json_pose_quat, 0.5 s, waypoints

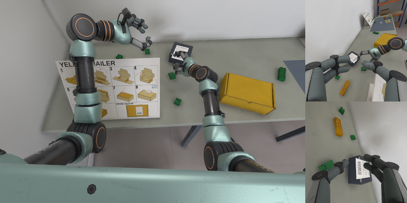R 710 -102 122, 79 44 -43, 54 -18 82, 36, tips 0 -27 145, 12 26 147, -12 26 147. L 619 37 345, 50 -76 -41, -86 -41 -30, 27, tips 0 23 130, 12 -21 131, -12 -21 131. Base. Head 2 60. Camera 121 2 707, 50 2 -87, 3 -100 0
{"right": {"position": [0.710, -0.102, 0.122], "rotation": [0.166, 0.576, 0.617, 0.510], "gripper": 0.036, "thumb": [0.000, -0.027, 0.145], "index": [0.012, 0.026, 0.147], "middle": [-0.012, 0.026, 0.147]}, "left": {"position": [0.619, 0.037, 0.345], "rotation": [0.175, 0.663, -0.513, 0.516], "gripper": 0.027, "thumb": [0.000, 0.023, 0.130], "index": [0.012, -0.021, 0.131], "middle": [-0.012, -0.021, 0.131]}, "base": [0.000, 0.000, 0.000], "head": [0.034, 1.047]}

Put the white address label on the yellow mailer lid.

{"right": {"position": [0.781, -0.128, 0.078], "rotation": [0.167, 0.579, 0.615, 0.508]}, "left": {"gripper": 0.026, "index": [0.012, -0.022, 0.131], "middle": [-0.012, -0.021, 0.130]}}
